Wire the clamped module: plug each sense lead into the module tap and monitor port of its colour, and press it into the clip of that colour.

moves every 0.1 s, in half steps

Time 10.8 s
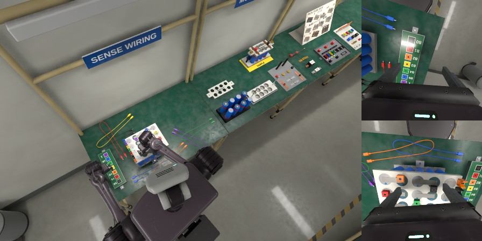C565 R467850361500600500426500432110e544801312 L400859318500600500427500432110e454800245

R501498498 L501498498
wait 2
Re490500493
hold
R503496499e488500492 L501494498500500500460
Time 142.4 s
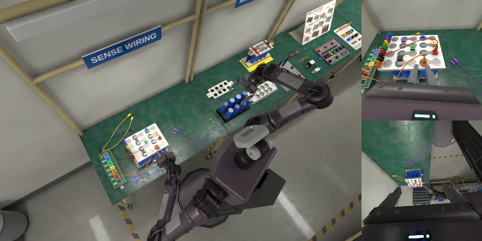C565 R599783429444574463554500416110e662695380 L485841354458563565588512546018e493786232

L468500461453534522500
L461508465451536521500
L457508463449538520500
L458506461449540517500
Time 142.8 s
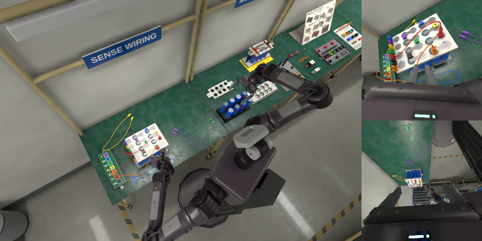C565 R599783429444574463554500416110e662695380 L478841347462578550592537512018e488780234

L459504460449544512500
L463504462451546509500
L465504463452544507500
L467508469460538507500
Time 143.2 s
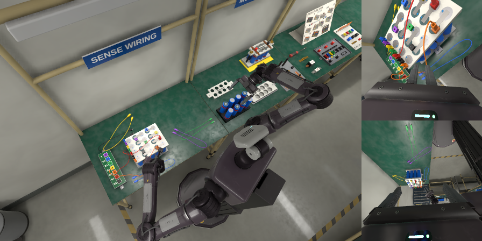C565 R599783429444574463554500416110e662695380 L469842338468590531585541467018e482779242

L474516478468530505500e478490538
L481528485477520502500e483490527
L485536493490510501500
L494532498497502501500
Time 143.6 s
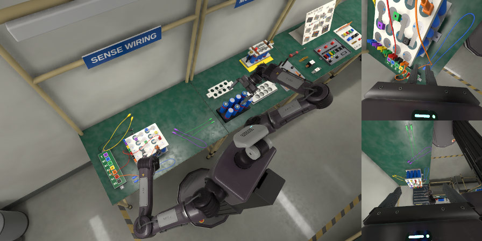C565 R599783429444574463554500416110e662695379 L464847335470593520577536447018e479778247

hold
L501502498500500500500
hold
hold
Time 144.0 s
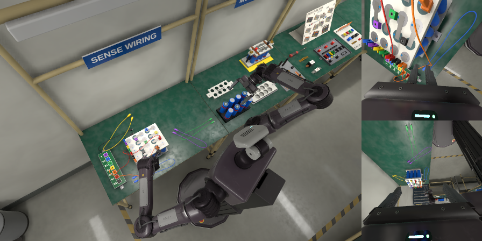C565 R599783429444574463554500416110e662695379 L464850336470593520577536447018e480779248

L501484498501500498500
L501460498502500497500e487474506
L498452499503500485500e479456503
L496462500503500469500e481452500
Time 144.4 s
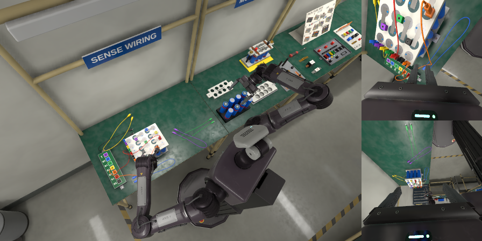C565 R599783429444574463554500416110e662695379 L464843336478595521580530447018e477774248

L498486499506500458500e487460499
L504514500508502455500e494484501
L507536500508502458500
L509546501506500466500
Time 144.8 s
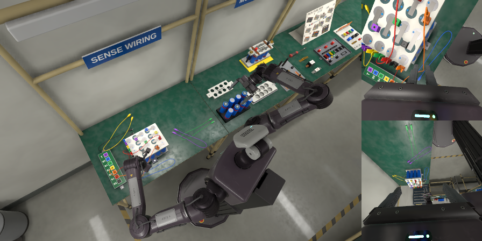C565 R599783429444574463554500416110e662695380 L464847336509596526585506448018e476770248

L509546504502500478500
L508542505
L506530502501500498500
hold
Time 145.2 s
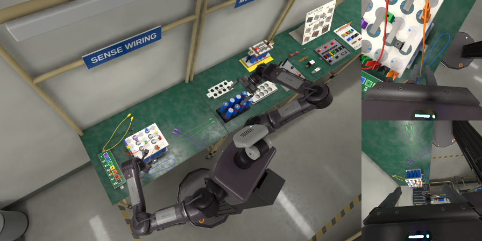C565 R599783429444574463554500416110e662695379 L466855337516595526585500447018e476773250

L499500497500500500500
hold
hold
L502508501
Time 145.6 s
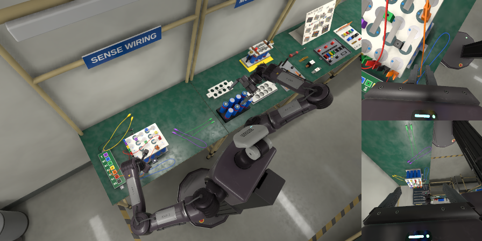C565 R599783429444574463554500416110e662695379 L465855337516595526585500447018e476773250

L505522503
L508530505
L507530507
L506526506
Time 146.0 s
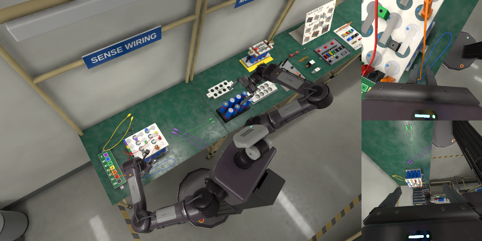C565 R599783429444574463554500416110e662695379 L467861339516595526585500447018e477776253

L504524505
L503516502
hold
hold
L501498498500500500497
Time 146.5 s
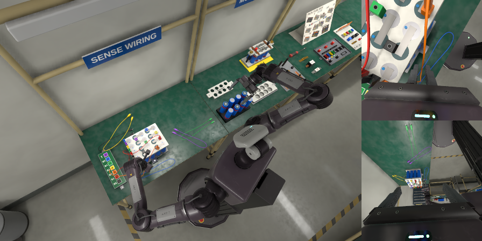C565 R599783429444574463554500416110e662695379 L467864340516595526585500447018e477777254

L501500498500500500496
hold
L499498497500500500497
hold
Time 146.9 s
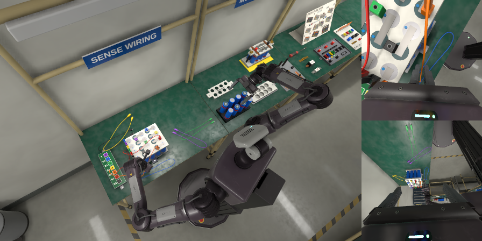C565 R599783429444574463554500416110e662695379 L467864340516595526585500447011e477777254

L501498498500500500497
hold
L501500498500500500497
hold
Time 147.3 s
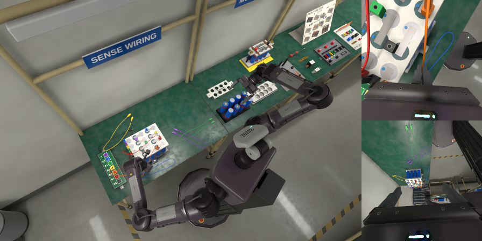C565 R599783429444574463554500416110e662695379 L467864340516595526585500447002e477777254

hold
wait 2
L500474496498506503509
L500446496495512508500
L499430497492516512500
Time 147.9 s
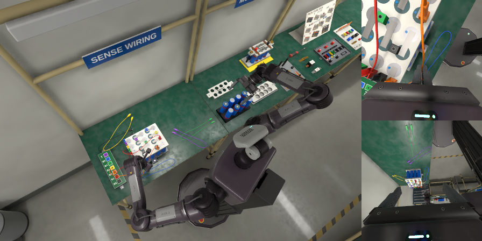C565 R599783429444574463554500416110e662695379 L467859340514596524583501444003e476775254

L501426498491520511509e478454519
L501424498491520511500e475442524
L497426498491520511500e478438524
L478448505488520511500e479442544
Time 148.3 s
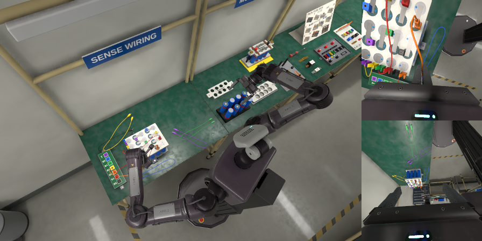C565 R599783429444574463554500416110e662695379 L466841340508599514572504430003e471764257

L457474515486522510500e481448562
L441500521487522508500e487456568
L435518523489520510500e493466569
L447532511491518511500e497474560
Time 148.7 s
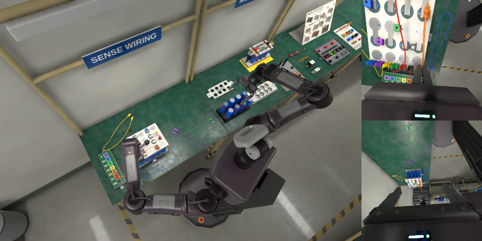C565 R599783429444574463554500416110e662695379 L453843345503600504560501420003e468754272

L467542503493516507500e500482548
L491542499495508504500e502490537
L508536498499502502500e502494523
L514528493
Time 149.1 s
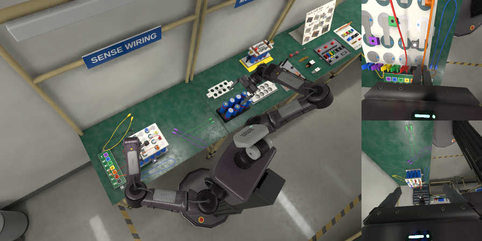C565 R600783429443574464554500416110e662694379 L451849345498600501555501417003e468750279

L516532486501500498513
L516534486
hold
hold
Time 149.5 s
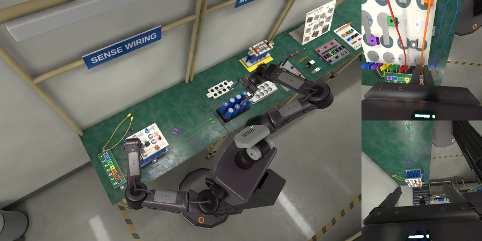C565 R600783429443574463554500416110e662695380 L451849344497600501555503417008e468750278

hold
hold
hold
hold
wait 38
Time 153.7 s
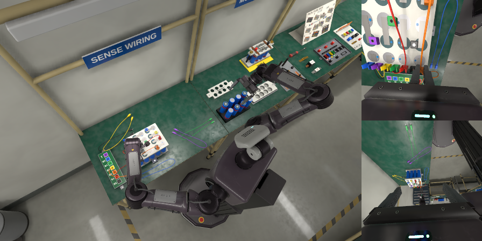C565 R600783429444574463554500416110e662695380 L451849344497600501555503417009e468750278

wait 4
L515528491500500493509
L514504490
L515476491503494492500
L516458489514478490500
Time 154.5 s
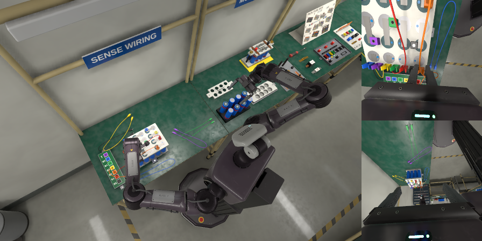C565 R598783430444574463554500416110e662695379 L452846345500600503558503419018e468749276

L507452497527460491500
L500474500534450491500
L492492505535442490500
L490500505529436488500
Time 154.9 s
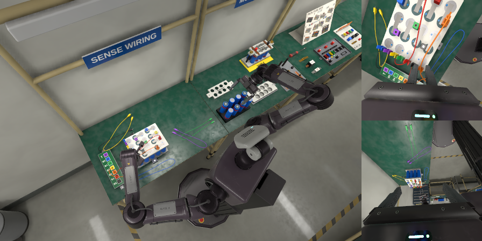C565 R600783429443574464554500416110e662695379 L452841344501597525582514445018e469751259

L490500505521434485500
L493500500512434482500
L493498496503432481500
L494498491490432482500
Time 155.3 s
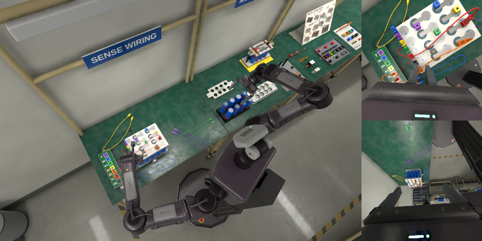C565 R599783429444574463554500416110e662695379 L449841345497595532600503500018e471755253

L495500490479436484500
L494502491473442487500
L494502491472450489500
L498500492472458492500e493490569
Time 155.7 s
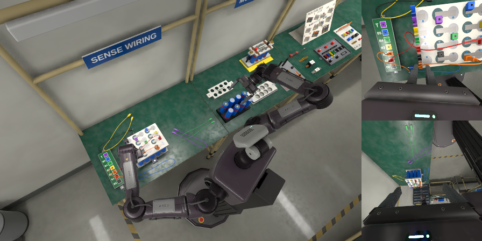C565 R599783429444574463554500416110e662695379 L448841343497599512591498540018e469755264

L501498491477466495500
L501500491484476495500e497484548
L501504491491484496500e499486531
L499500494496492500500
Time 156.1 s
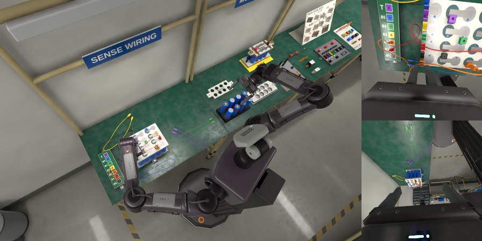C565 R599783429444574463554500416110e662694379 L448842342499600500583500555018e468752274

hold
hold
hold
L501516498e499500513
L499534497e500500514
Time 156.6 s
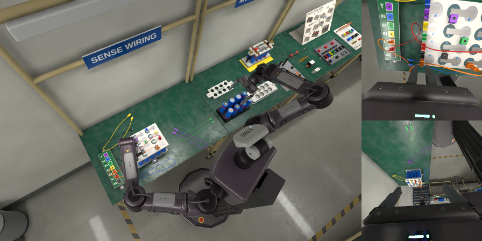C565 R599783429444574463554500416110e662694379 L448843342499600500583500555018e468751275

L499540497e501506513
L501536498
L502534497
L500530496
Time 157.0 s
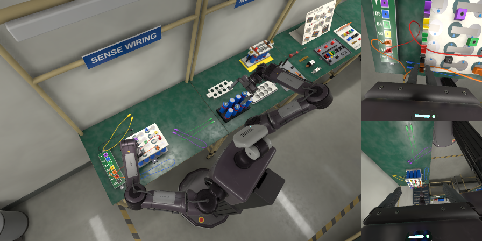C565 R599783429444574463554500416110e662695379 L448851342500600500583500555018e468754277

L500518496
L502516494
hold
hold
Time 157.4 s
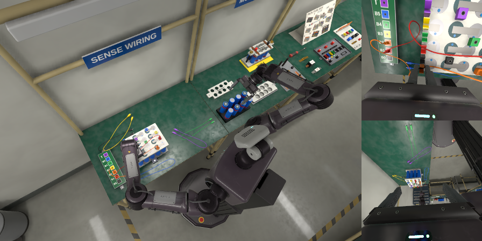C565 R600783429443574463554500416110e662695379 L448852342499600501583501555017e468754277

hold
L502524494
L502532494
hold
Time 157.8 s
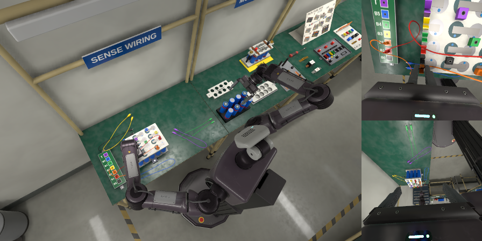C565 R600783429443574464554500416110e662695380 L448852342499600501583501555016e468754277

hold
L500516493
L498496496500500500497
L498496496
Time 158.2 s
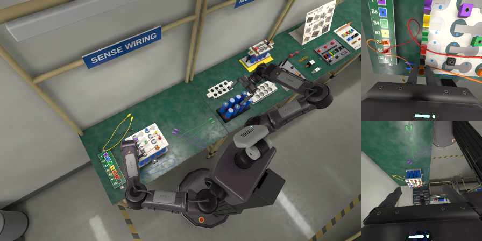C565 R599783429444574463554500416110e662695379 L448854342500600500584500555019e469755277

L499496497500500500509
hold
hold
hold
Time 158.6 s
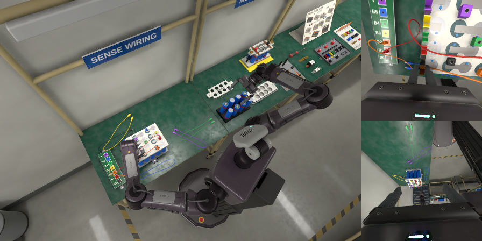C565 R599783429444574463554500416110e662695379 L448854342500600500583500555016e468755277

hold
hold
hold
L499496502
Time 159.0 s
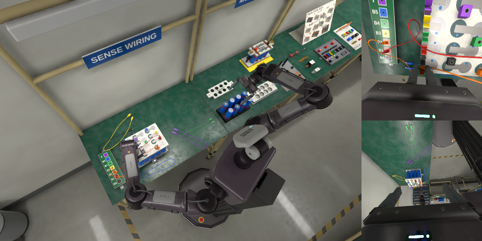C565 R599783429444574463554500416110e662695379 L448854342500600500584500555018e468755277

L497490505
L498484503
L498478499
L502470494
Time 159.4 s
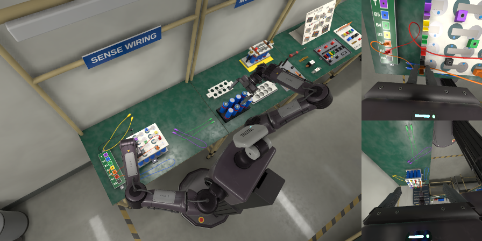C565 R599783429444574463554500416110e662695379 L447851343500600500584500555018e468754278

L504462493e498476496
L504460493e497468498
L503464492e497472498
L503480495
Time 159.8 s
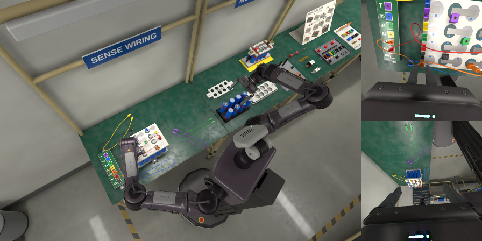C565 R599783429444574463554500416110e662695379 L448843342500600500584500555018e468748276

L502494497
hold
hold
L505472496499506502503e501472503
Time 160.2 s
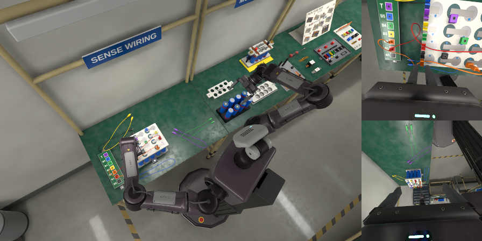C565 R599783429444574463554500416110e662695379 L448842342500600500584500555018e468747276

L510450495497512505500e502446504
L518460495493528510500e505446515
L527486491489544514500
L533500490486556517500
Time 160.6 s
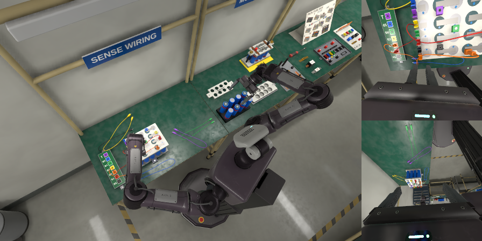C565 R599783429444574463554500416110e662694379 L452835341491599495594511531021e469737277

L538504489484564521500
L540506490484566521500
L540504490484566521500
L541504491481566521500
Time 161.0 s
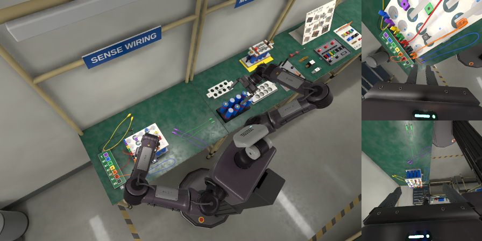C565 R599783429444574463554500416110e662694379 L461836339471595492594527480021e470734281

L541504491477564521500e512480548
L540502490472562518500
L541502491466560516500
L541502491463558517500e538480596
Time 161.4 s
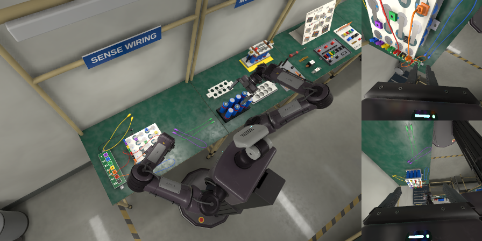C565 R599783429444574463554500416110e662695379 L470837338454588489569528433021e473731293

L541504491460556517500e554468609
L540502490460556517500e567472610
L541502491462554518500e578482608
L541514491466550516500e576506597
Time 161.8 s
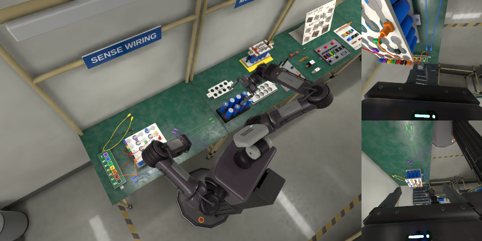C565 R599783429444574463554500416110e662695379 L478837337439578487536513408021e487725317

L541532491470542514500
L540562490480526509500
L538586493492510502500e528592545
L530576493e514580523
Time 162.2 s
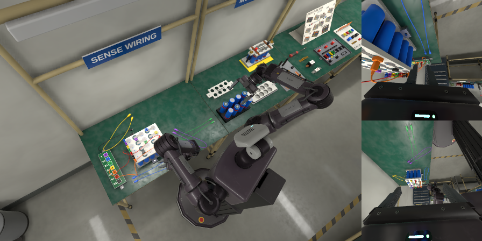C565 R599783429444574464554500416110e662694379 L487852335432572489516499401021e498738331

L520554494500500500500
L510528495
L505508496
hold
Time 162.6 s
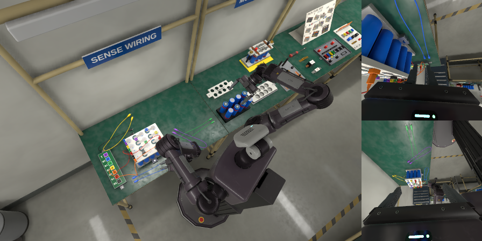C565 R599783429444574463554500416110e662695379 L489857335431572489515499401021e499746333

hold
B501500501
B505497509
B515492524
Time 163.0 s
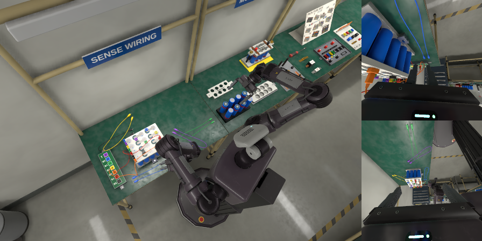C565 R597783430444574463556500417110e661695381 L488857334432572488517500402021e499746333

B525487542
B534484555
B539482563
B541481565
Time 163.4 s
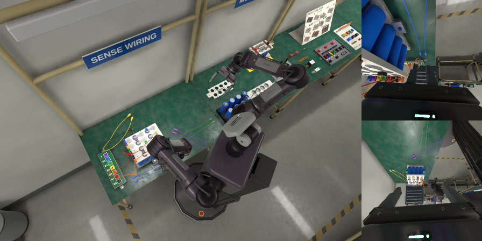C565 R572783443450574455567500426110e641695404 L478857332434572478531499405021e489746332

B539481563
B534484556
B526488544
B517492529
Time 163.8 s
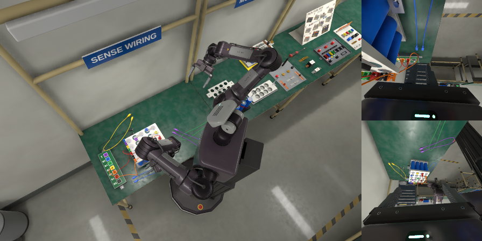C565 R537783453460574446580500440110e616694425 L466858327440572466548499412021e477746328

hold
hold
hold
hold
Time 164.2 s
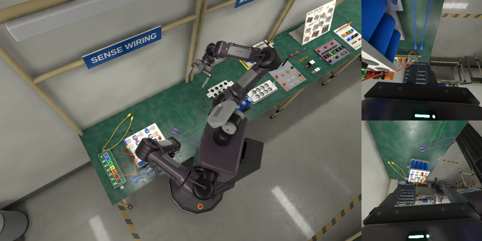C565 R538783452460574446580500440110e613694427 L467857326439572466549500413021e476746328

hold
hold
hold
hold
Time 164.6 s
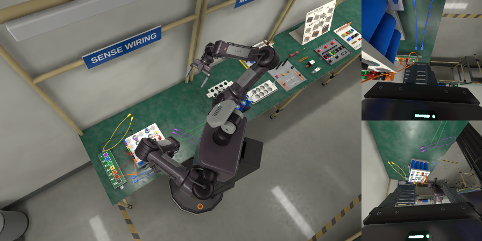C565 R536783453460574446580500440110e613695428 L465858326440572466549499413021e476746328

hold
L502474494500496500500
L498460492501494498500
L495492490502490497500
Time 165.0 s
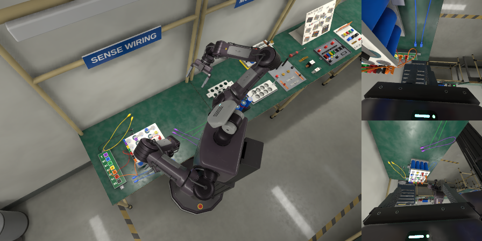C565 R537783453460574446580500440110e613695428 L465853325441573464552499414021e475742326

L496540488502488497500
L494580491502500501500e501570503
L488600497500512504500e499604487
R502498497 L474590485500512504500e489602457
